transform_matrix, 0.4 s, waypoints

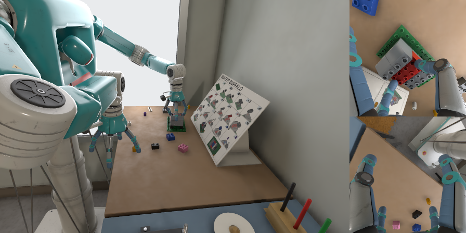R 271 -201 112, 0 1 -100, 0 100 1, 126, tips 0 -73 123, 72 0 123, 0 72 123, -72 0 123. L 487 183 70, 6 -1 -100, -100 3 -6, 48, tips 0 25 122, 97 0 107, 0 -37 125, -97 0 107. Base. Camera 410 -724 478, 7 90 -42, 100 -5 6
right matrix: -1.000 0.001 0.003 0.271 0.001 1.000 0.010 -0.201 -0.003 0.010 -1.000 0.112; gripper: 0.126; thumb: 0.000 -0.073 0.123; index: 0.072 0.000 0.123; middle: 0.000 0.072 0.123; ring: -0.072 0.000 0.123
left matrix: -0.027 -0.998 0.055 0.487 -1.000 0.026 -0.011 0.183 0.010 -0.056 -0.998 0.070; gripper: 0.048; thumb: 0.000 0.025 0.122; index: 0.097 0.000 0.107; middle: 0.000 -0.037 0.125; ring: -0.097 0.000 0.107
base: 0.000 0.000 0.000

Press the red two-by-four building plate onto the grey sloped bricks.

right matrix: -1.000 0.001 0.000 0.272 0.001 1.000 0.009 -0.201 0.000 0.009 -1.000 0.111
left matrix: -0.027 -0.998 0.064 0.486 -1.000 0.026 -0.009 0.184 0.007 -0.064 -0.998 0.054; gripper: 0.033; thumb: 0.000 0.029 0.124; index: 0.097 0.000 0.108; middle: 0.000 -0.028 0.124; ring: -0.097 0.000 0.108
